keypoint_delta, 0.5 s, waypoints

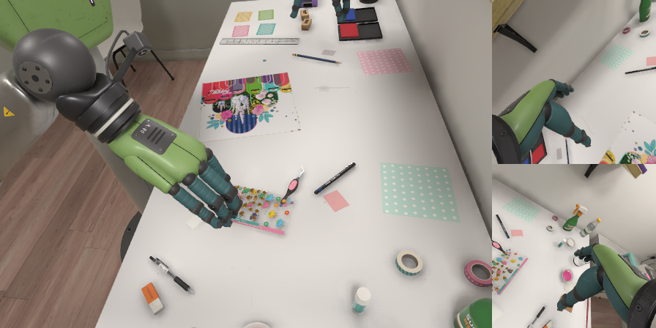R -112 342 261, 0 100 0, 92 0 -39, 96, tips 15 -12 123, 21 106 124, 4 106 125, -13 107 122, -28 104 102. L 132 343 775, 0 100 0, -92 0 39, 96, tips 15 12 123, 21 -106 124, 4 -106 125, -13 -107 122, -28 -104 102. Camera 621, -9 74 67, 99 12 0

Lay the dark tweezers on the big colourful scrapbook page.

L500500500519500492481500508i495500500m502560462r502566467l506554496
